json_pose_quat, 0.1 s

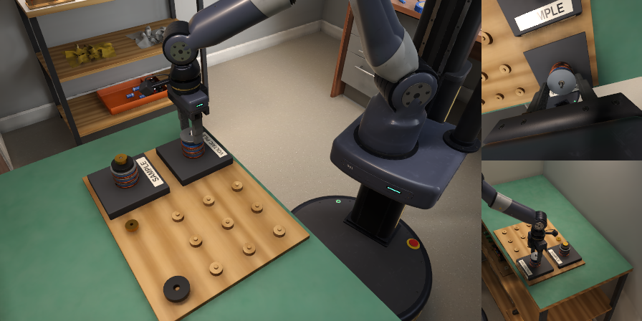R 428 -342 100, 0 1 -100, -24 -97 -1, 54. Base. Camera 885 209 656, -56 -48 -68, -66 75 1
{"arm": {"position": [0.428, -0.342, 0.100], "rotation": [0.004, -0.993, 0.122, 0.003], "gripper": 0.054}, "base": [0.000, 0.000, 0.000]}

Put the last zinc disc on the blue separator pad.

{"arm": {"position": [0.428, -0.342, 0.091], "rotation": [0.003, -0.993, 0.122, 0.002], "gripper": 0.041}}
